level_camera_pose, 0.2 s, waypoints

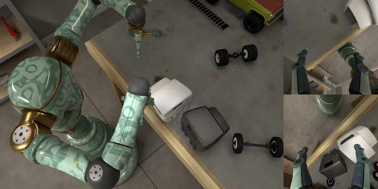R -50 737 300, 0 100 0, 12 0 99, 83, tips 0 -49 96, 0 49 97. L -62 730 581, 0 100 0, -12 0 -99, 83, tips 0 50 96, 0 -49 97. Camera 963, -7 89 44, 100 8 0
R488684325500600500512500599083t500500500i500500500 L485683395500600500488500401083t500500500i500500500

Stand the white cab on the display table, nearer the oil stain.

hold
